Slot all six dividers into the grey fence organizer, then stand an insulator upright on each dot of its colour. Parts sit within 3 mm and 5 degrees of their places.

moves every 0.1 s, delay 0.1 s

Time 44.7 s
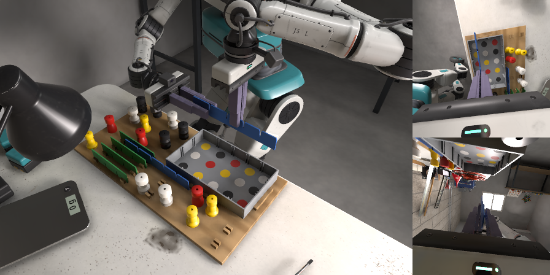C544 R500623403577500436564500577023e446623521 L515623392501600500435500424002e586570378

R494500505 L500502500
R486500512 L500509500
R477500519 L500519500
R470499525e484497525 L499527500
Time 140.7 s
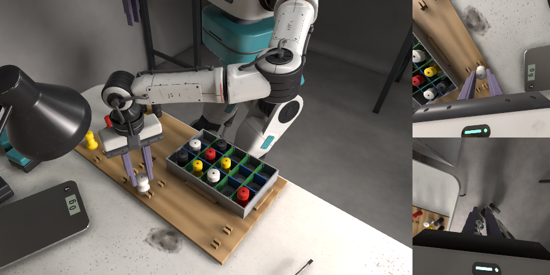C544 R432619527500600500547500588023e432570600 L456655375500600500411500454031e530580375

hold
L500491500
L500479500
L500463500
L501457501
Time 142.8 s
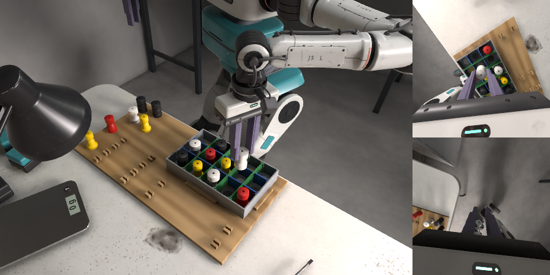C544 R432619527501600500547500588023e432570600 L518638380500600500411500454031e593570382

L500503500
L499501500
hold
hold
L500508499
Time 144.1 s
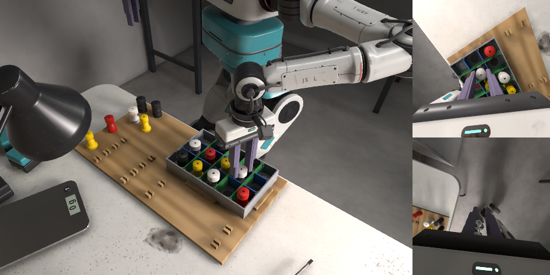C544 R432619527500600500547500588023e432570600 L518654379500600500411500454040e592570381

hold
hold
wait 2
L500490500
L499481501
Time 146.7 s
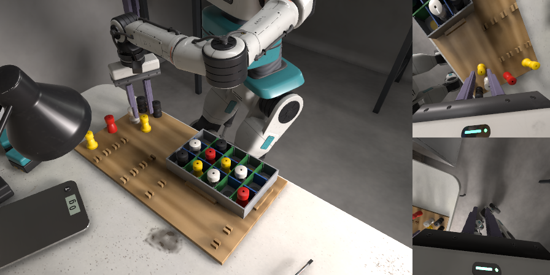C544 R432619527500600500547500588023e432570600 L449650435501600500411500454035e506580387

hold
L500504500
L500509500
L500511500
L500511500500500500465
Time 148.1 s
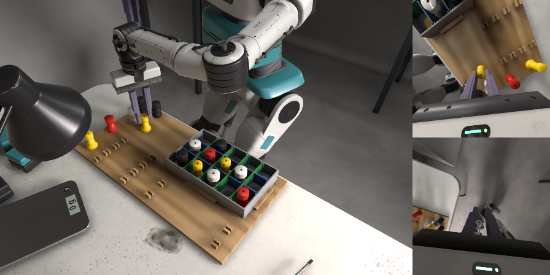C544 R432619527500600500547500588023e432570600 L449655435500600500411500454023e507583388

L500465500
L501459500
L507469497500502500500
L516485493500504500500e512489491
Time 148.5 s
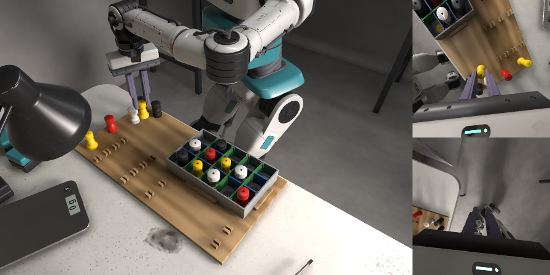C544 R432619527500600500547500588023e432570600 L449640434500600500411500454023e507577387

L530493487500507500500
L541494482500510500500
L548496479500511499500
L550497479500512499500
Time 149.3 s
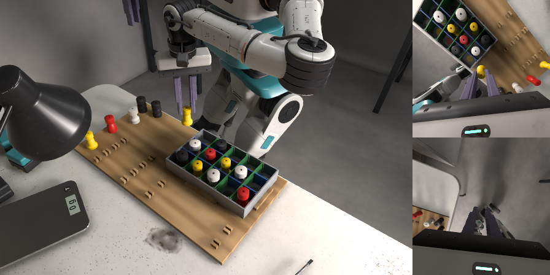C544 R432619527501600500547500588023e432570600 L486636418500600500402500483023e541573372

L527505488500506499500
L517506493500504499500
L508507497
L502507499
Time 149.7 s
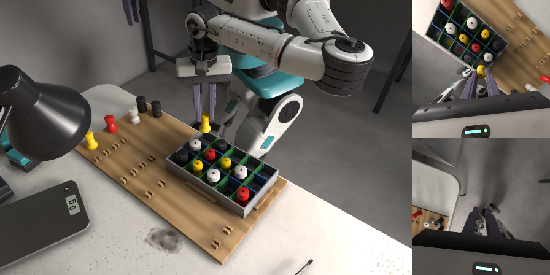C544 R432619527501600500547500588023e432570600 L496638414500600500400500491023e557573371

hold
hold
hold
L500508499
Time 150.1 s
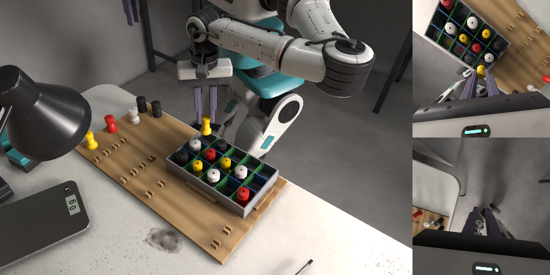C544 R432619527500600500547500588023e432570600 L496640414501600500400501491023e558574371

L500517499
L500523499
L500526500
L500523500
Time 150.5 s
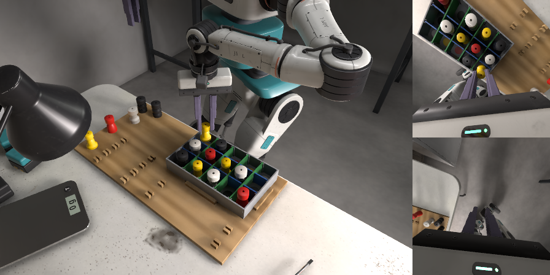C544 R432619527500600500547500588023e432570600 L496648413501600500400501491023e558576371

L500518500500500501510e501502500
L500511500
L500505500
hold
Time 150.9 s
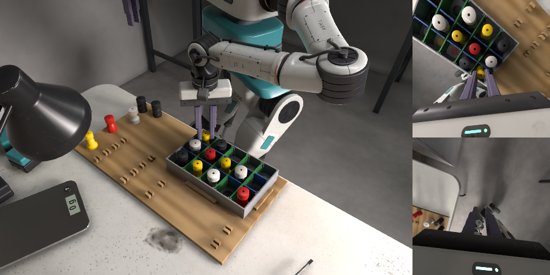C544 R432619527500600500547500588023e432570600 L496655413500600500400500491030e558578371

hold
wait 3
L500489500
L499479501
L494481506500499500500
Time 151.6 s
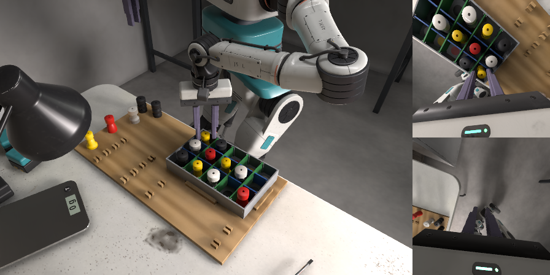C544 R432619527500600500547500588023e432570600 L496653413500600500400500491033e558578371

L487488513500497499508
L474492524500495499500
L464494533500494500500
L459496539500493500500
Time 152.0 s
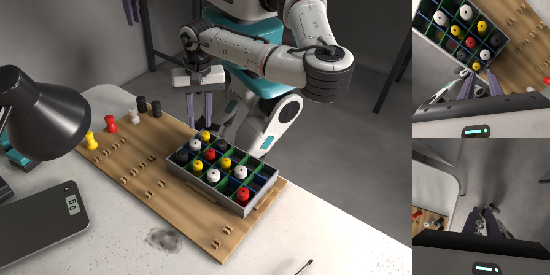C544 R432619527500600500547500588023e432570600 L490647419500600500401500487033e547577371

L458498541500492501500e436501518
L458500541500492501500e440501523
L458501541500492501500
L461503537501493500500
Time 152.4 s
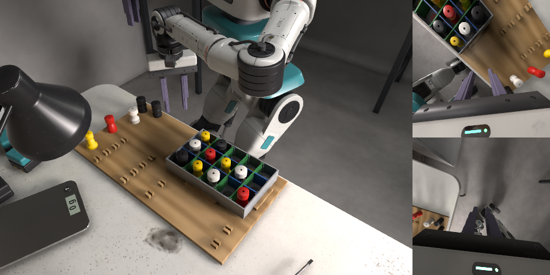C544 R432619527500600500547500588023e432570600 L472646437500600499403500476041e519579379

L467505532501494501500
L477507522500496501500
L486507513500497501500
L493507506
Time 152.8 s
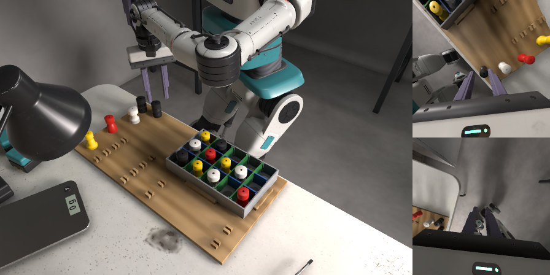C544 R432619527500600500547500588023e432570600 L458647451501600499406501467041e502581391

L498507502
hold
hold
L500500499
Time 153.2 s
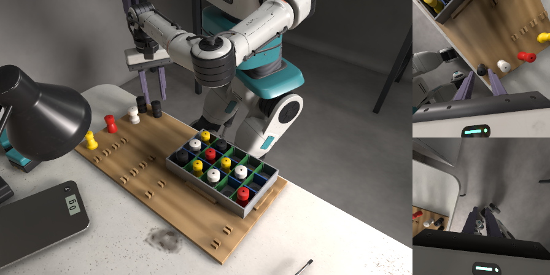C544 R432619527500600500547500588023e432570600 L456650453500600500406500465041e501582392

hold
L500501500
L500504500
L500509499
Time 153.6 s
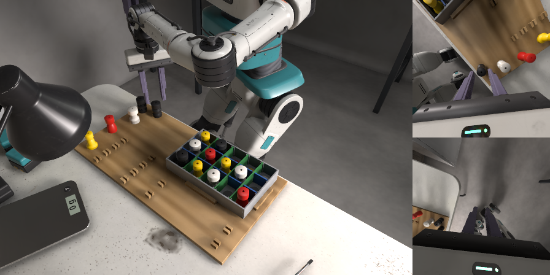C544 R432619527500600500547500588023e432570600 L456650452500600500406500465041e501583392

L500511499
L500511500500500500460
L500508500
L500505500
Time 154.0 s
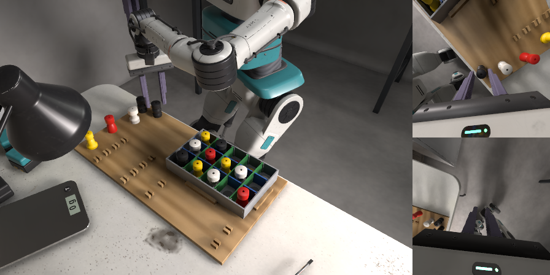C544 R432619527500600500547500588023e432570600 L456654452500600500406500465041e501585392

hold
hold
hold
hold
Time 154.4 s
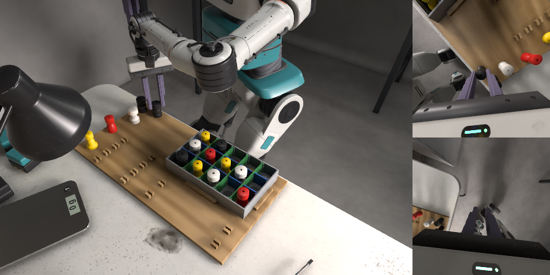C544 R432619527500600500547500588023e432570600 L456656452500600500406500466030e502585393

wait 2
L500490500
L500478500
L500465500
L500459499e498477498
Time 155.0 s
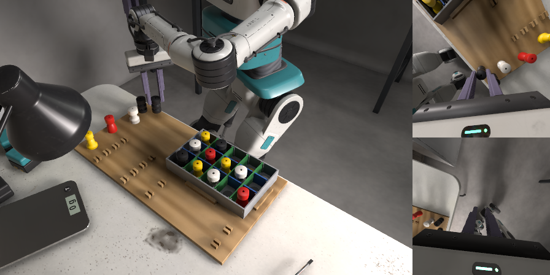C544 R432619527500600500547500588023e432570600 L456649452500600500406500466030e501583392

L504470493
L511486484
L520494470
L528495458
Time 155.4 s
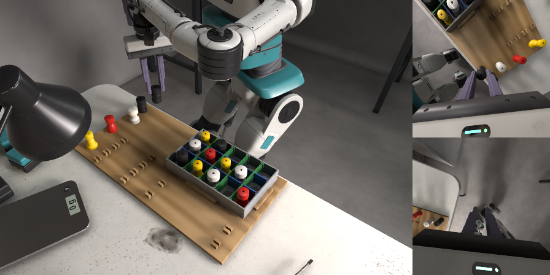C544 R432619527501600500547500588023e432570600 L459638447500600500406500466030e504576389

L532496451
L534497449
L534498448
L534498448e562493483
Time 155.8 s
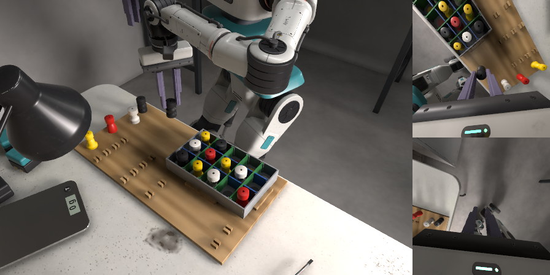C544 R432619527501600500547500588023e432570600 L473637425499600500406499466030e526576376

L534499449
L534499449
L534500448
L534500448
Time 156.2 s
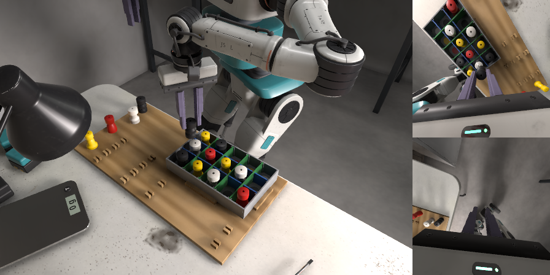C544 R432619527501600500547500588023e432570600 L488636403500600500406500466030e553574371

L534501448
L533502449
L530503454
L526503461
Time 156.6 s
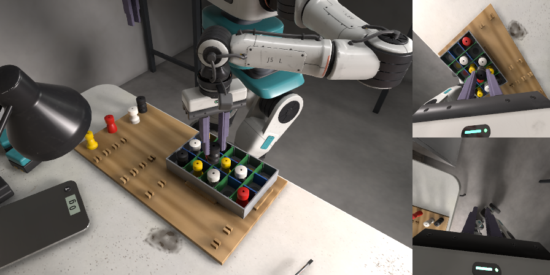C544 R432619527501600500547500588023e432570600 L503637380500600500406500465030e576572374

L518504472
L511505483
L505506493
L501506498
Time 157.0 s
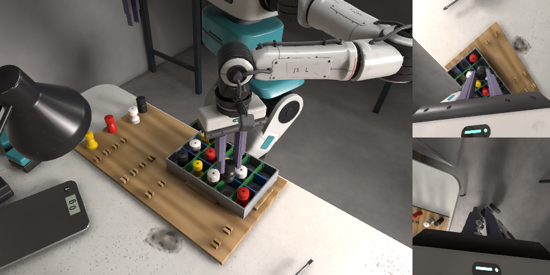C544 R432619527500600500547500588023e432570600 L510639369500600500406500466030e584571377

hold
hold
hold
L500508500
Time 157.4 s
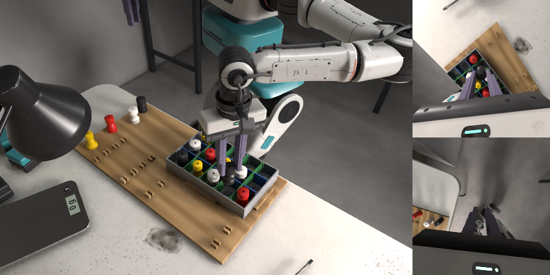C544 R432619527500600500547500588023e432570600 L510640369500600500406500466030e584571377

L500517500
L500523500
L500525500
L501524500
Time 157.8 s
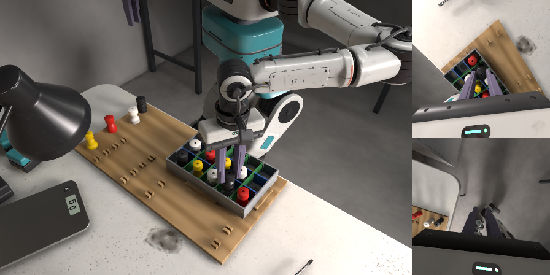C544 R432619527500600500547500588023e432570600 L510648369500600500406500466030e584572377

L501519500500500500510
L500511500
L500504500
L500501500
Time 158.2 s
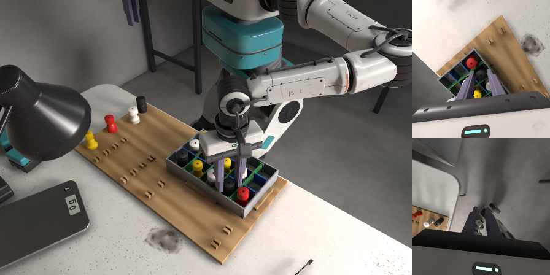C544 R432619527500600500547500588023e432570600 L510655369500600500406500466040e583573377

hold
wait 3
L500489500
L499479501
L493481505
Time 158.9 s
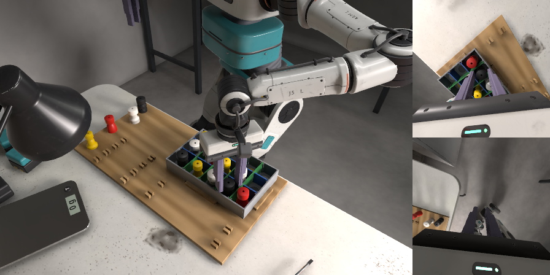C544 R432619527500600500547500588023e432570600 L510653369500600500406500466040e583572377

L485490511
L471494521
L460495529e461504487
L454496533
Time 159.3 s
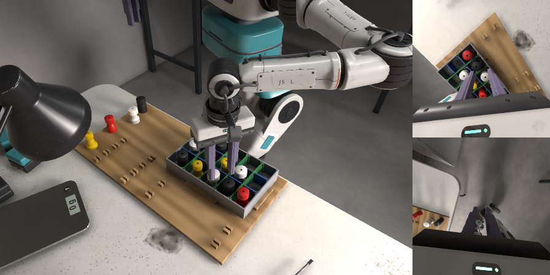C544 R432619527500600500547500588023e432570600 L503647374500600500406500466040e578574375

L452497534
L452498536
L452498536
L452499535e444504504
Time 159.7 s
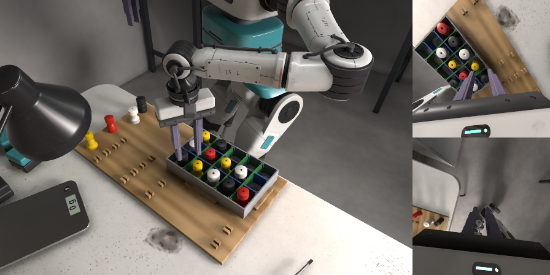C544 R432619527500600500547500588023e432570600 L482646390501600500406501466040e555576371

L451500535e445501508
L451500535
L452500536
L452500536
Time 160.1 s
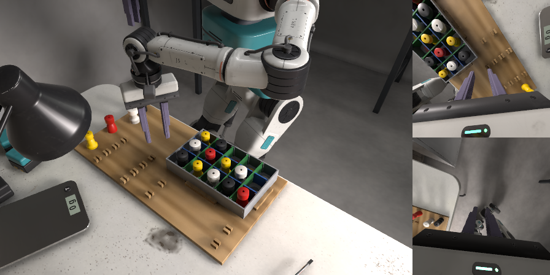C544 R432619527500600500547500588023e432570600 L461646405501600500406501465040e529578375

L452501535
L451502535
L452503534
L456504531e461498535
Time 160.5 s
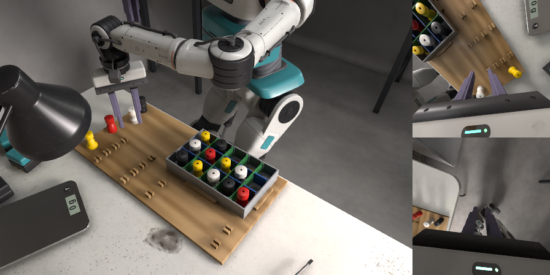C544 R432619527500600500547500588023e432570600 L440646421501600500406501465040e506579387

L463504527
L474505519
L484506510
L492507504
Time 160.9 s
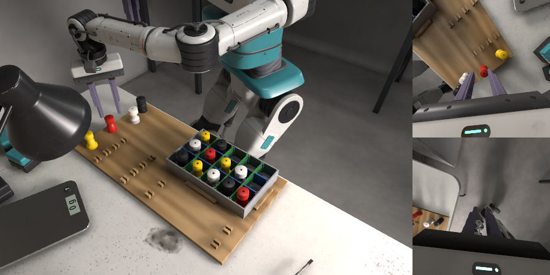C544 R432619527500600500547500588023e432570600 L424648433501600500406501466040e492579402

L498506501
L500504499
hold
hold
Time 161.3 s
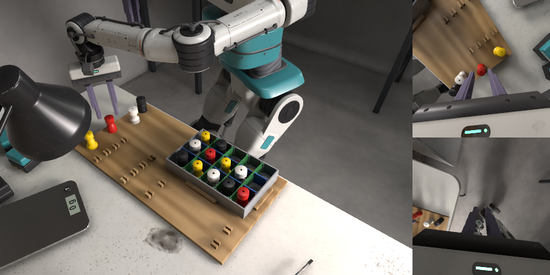C544 R432619527500600500547500588023e432570600 L422650434501600500406500466040e491580404

hold
L501504500
L501508500
L500511499
L500511500500500500460
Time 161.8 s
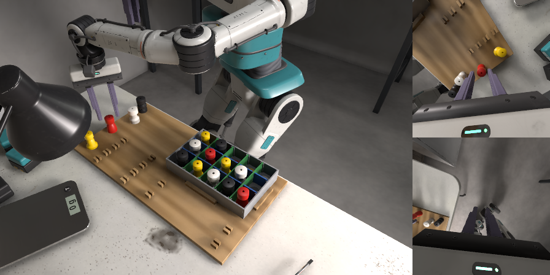C544 R432619527500600500547500588023e432570600 L423652434500600500406500466040e491581404

L500508501
L500504500
hold
hold
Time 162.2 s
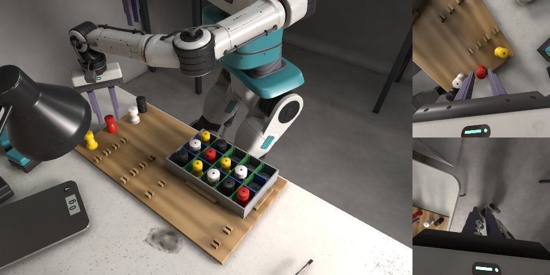C544 R432619527500600500547500588023e432570600 L422655434500600500406500466040e491583404

L500500500
hold
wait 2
L500490500
L500478500
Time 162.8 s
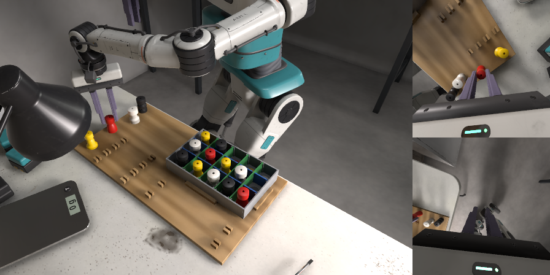C544 R432619527500600500547500588023e432570600 L422655434500600500406500466026e491583404

L500465500
L502459500
L508469497e505482491
L518486493500501500500
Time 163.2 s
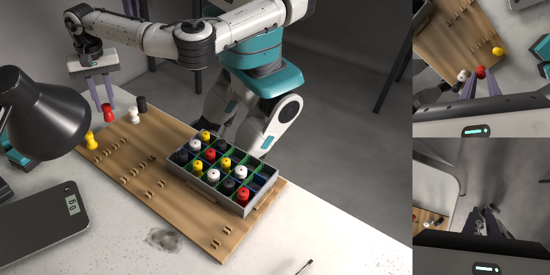C544 R432619527500600500547500588023e432570600 L423642434500600500406500466026e491577403

L534494486500502500500
L548495481
L556496478501502499500
L559497477501503499500
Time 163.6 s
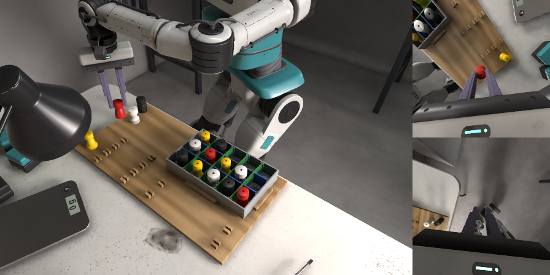C544 R432619527501600500547500588023e432570600 L436637428499600499406499467026e502575391

L560498476500503499500
L561499476500502498500e556497473
L560499477500502498500
L560499477500503498500
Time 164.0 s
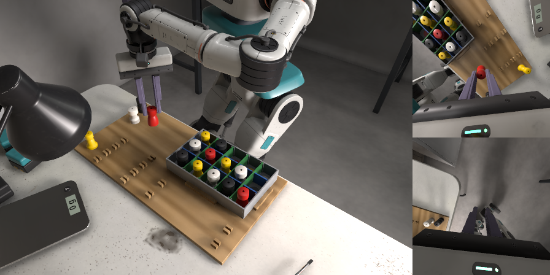C544 R432619527501600500547500588023e432570600 L462636418499600500404499471026e525575376

L560500477500503499500
L560501476501502499500
L560502476500502499500
L559502477500503499500
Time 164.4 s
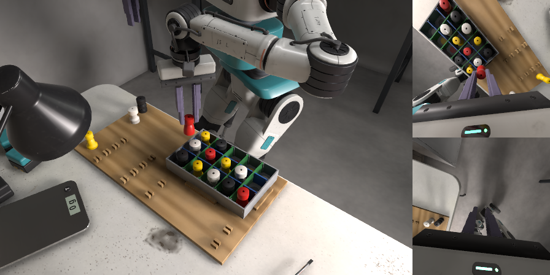C544 R432619527501600500547500588023e432570600 L488636407499600500403499474026e554574371

L553503479
L545504482500502499500
L532504487
L520504492
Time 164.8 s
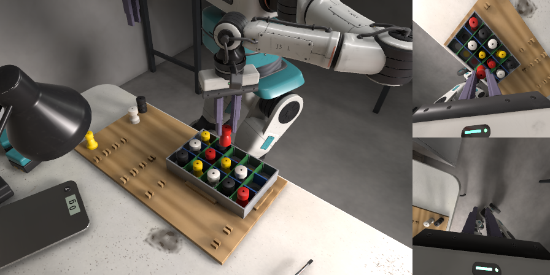C544 R432619527501600500547500588023e432570600 L511637398499600500403499478026e584571377

L509506496
L502507499
hold
hold
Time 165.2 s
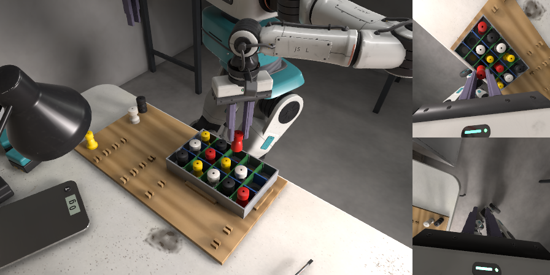C544 R432619527500600500547500588023e432570600 L517639396500600500402500478026e590570380

hold
L500508500
L500517500
L500523500
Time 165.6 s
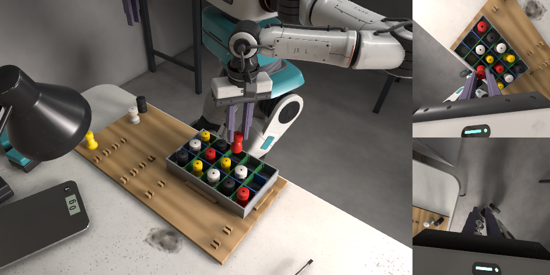C544 R432619527500600500547500588023e432570600 L517641396500600500402500478026e590570380

L500525499
L501523500
L500519501500500500510
L500511500
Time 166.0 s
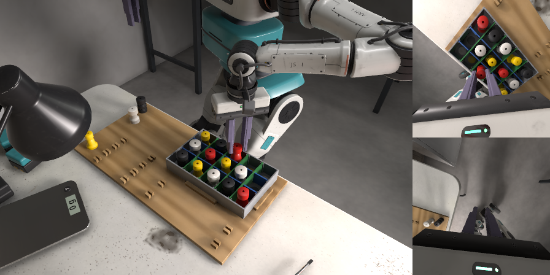C544 R432619527500600500547500588023e432570600 L517651396500600500402500478026e589571380

L500505499
hold
hold
hold
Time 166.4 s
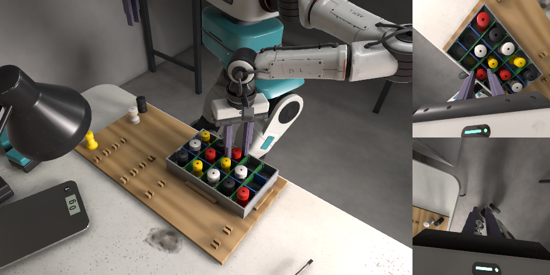C544 R432619527500600500547500588023e432570600 L517654396500600500402500478036e588572379

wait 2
L500489501
L499480501
L493483504
L485490510500499500500
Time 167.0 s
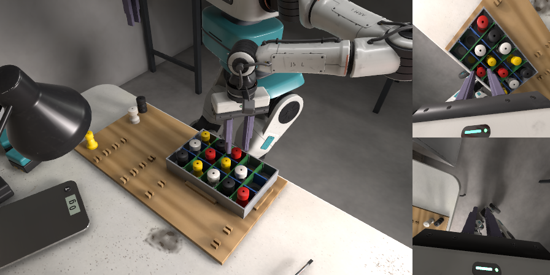C544 R432619527500600500547500588023e432570600 L516649396500600500402500478036e589571380

L471493518500497500500e462506483
L460495525500496500506
L453496528500496500500
L451497530500495500500
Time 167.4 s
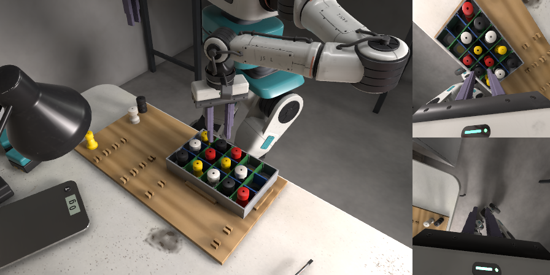C544 R432619527500600500547500588023e432570600 L502646405500600499404500474036e574574374

L450497530500495500500
L451499531500496500500
L451500531501496501500e438504509
L450500531501495501500
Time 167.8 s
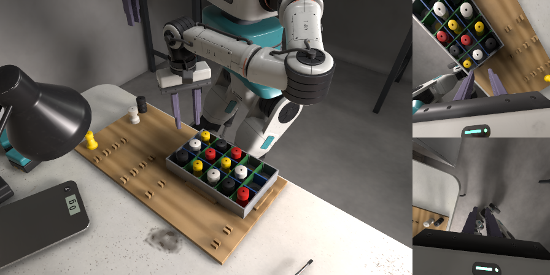C544 R432619527500600500547500588023e432570600 L481645419501600499406501467042e543579372

L451500531500495501500
L451501530500496501500
L450502530500496501500
L451502530500495501500
